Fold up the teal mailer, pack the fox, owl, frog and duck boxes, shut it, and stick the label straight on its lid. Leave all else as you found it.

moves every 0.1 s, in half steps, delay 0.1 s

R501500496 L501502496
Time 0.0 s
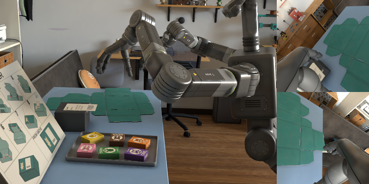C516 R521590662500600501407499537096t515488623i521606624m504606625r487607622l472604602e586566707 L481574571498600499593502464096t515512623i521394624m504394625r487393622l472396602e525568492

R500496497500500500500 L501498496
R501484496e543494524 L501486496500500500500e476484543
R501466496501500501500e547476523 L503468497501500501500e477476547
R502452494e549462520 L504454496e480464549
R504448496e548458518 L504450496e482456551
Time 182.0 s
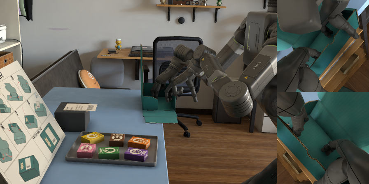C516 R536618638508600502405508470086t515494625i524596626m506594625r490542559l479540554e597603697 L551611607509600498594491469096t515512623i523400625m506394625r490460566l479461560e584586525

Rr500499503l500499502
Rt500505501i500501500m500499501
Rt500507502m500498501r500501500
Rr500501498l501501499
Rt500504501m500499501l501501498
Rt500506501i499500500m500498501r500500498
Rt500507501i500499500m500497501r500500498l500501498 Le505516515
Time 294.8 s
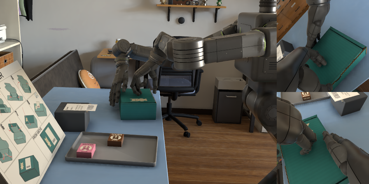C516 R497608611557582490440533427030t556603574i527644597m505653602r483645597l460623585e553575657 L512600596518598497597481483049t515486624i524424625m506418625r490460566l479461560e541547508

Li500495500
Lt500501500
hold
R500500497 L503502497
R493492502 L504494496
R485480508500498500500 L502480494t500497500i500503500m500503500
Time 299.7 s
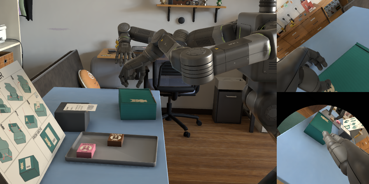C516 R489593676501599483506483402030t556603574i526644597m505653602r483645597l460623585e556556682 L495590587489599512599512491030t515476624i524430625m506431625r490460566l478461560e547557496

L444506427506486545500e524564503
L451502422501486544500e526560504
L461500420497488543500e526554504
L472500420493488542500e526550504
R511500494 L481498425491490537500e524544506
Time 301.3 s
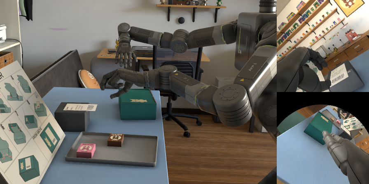C516 R489593676501599483505483402030t556603574i526644597m505653602r483645597l460623585e556556682 L476588552428570499570572501030t515476624i524430625m506431625r490460566l478461560e571580480

L476580494501500523500
L469592496500500518500e494550558
L467564498501500508500e478528555
L470536498
L476520497501500501500
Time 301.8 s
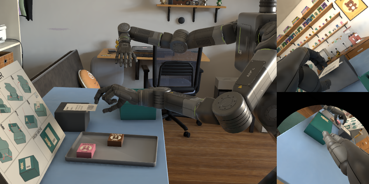C516 R489594676501599483506483402030t556603574i526644597m505653602r483645597l460623585e556556682 L469602552421562499562579501030t515476624i524430625m506431625r490460566l478461560e573587485

L479508497
L478506494
L477504496
L481504497
L489502498
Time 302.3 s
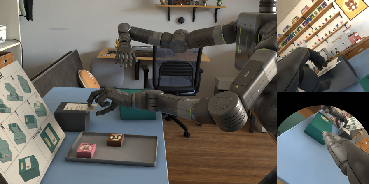C516 R489593676501599483505483402030t556603574i526644597m505653602r483645597l460623585e556556682 L463604552421561499561579501030t515476624i524430625m506431625r490460566l478461560e570588488

hold
hold
Lt500497500i500503500m500503500
Lt500495500i500505500m500505500
Lt500495500i500505500m500505500
Lt500495500i500506500m500505500
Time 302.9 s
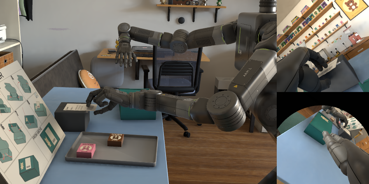C516 R489593676501599483506483402030t556603574i526644597m505653602r483645597l460623585e556556682 L462604552421561499561579501024t515473624i524434626m506434625r490460566l478461560e569588489

Lt500496500i500506500m500505500
Lt500496500i500506500m500505500
Lt500496500i500506500m500505500
Lt500496500i500501500m500500499
Lt500496500m500499499
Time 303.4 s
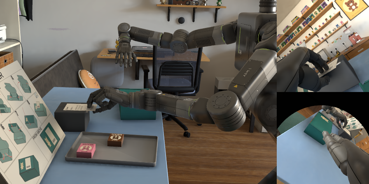C516 R489593676501599483506483402030t556603574i526644597m505653602r483645597l460623585e556556682 L462604552421561499561579501011t515466624i524441626m506440626r490460566l478461560e569588489

Lt500495500i499499499
Lt500495500
Lt500495500
Lt500495500
Lt500498499i500503500m500501500
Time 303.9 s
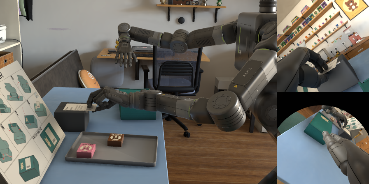C516 R489593676501599483506483402030t556603574i526644597m505653602r483645597l460623585e556556682 L462604552421561499561579501007t515460625i524439626m506438625r490460566l478461560e570588489

Lt501495498i499505499m500504499r500500498l501500498
Lt501491496i499508498m500506498r500500497
Lr500500497l501499497
Li499508497m499507497r500500497
Lt500495498r500500497l501500498
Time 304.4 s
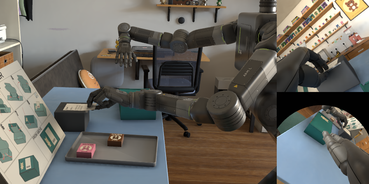C516 R489593676501599483505483402030t556603574i526644597m505653602r483645597l460623585e556556682 L462603552421561499561579501001t516455623i524440626m507439625r490460563l479460557e569588489

Lr500500497l500500498
Lr500500497l500500498
Lm500506498r500500497l500500498
Lr500499497l500499498
hold
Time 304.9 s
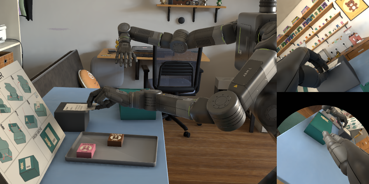C516 R489593676501599483506483402030t556603574i526644597m505653602r483645597l460623585e556556682 L462603552421561499561579501000t515456623i524441625m506440625r490460559l479460554e569588489

hold
Lr499499499l500499498
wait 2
L505496497r500498499
L508482497500500497500
L513468498
